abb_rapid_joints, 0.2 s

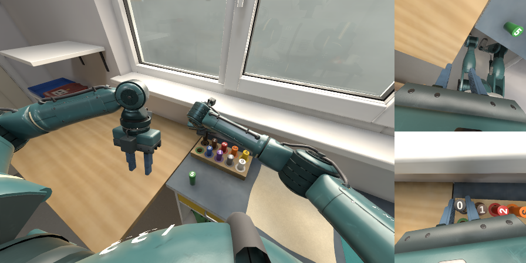R joints 67 -9 -75 64 29 -83 69, 579 108 881, 58 -1 -82, 0 -100 0, 25. L joints 72 62 -68 127 104 -108 67, 292 240 952, -32 1 -95, 0 -100 0, 41. Torso joints 367. Base. Head 15 42. Camera 110 22 1302, 72 19 -67, 26 -97 0
T_ROB_R: MoveAbsJ [67.5,-8.8,-75.0,64.0,29.0,-82.8,68.9], vmax, fine, tool0;
T_ROB_R: g_MoveTo 24.5;
T_ROB_L: MoveAbsJ [71.9,61.8,-67.8,126.7,104.3,-108.2,67.1], vmax, fine, tool0;
T_ROB_L: g_MoveTo 40.6;
Set_torso [367.0];
Set_base [0.0,0.0,0.0];
Set_head [15.0,41.9];

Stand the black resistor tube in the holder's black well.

T_ROB_R: MoveAbsJ [67.2,-8.7,-75.1,64.2,28.9,-82.8,69.1], vmax, fine, tool0;
T_ROB_R: g_MoveTo 19.6;
Set_base [-0.1,0.0,0.0];
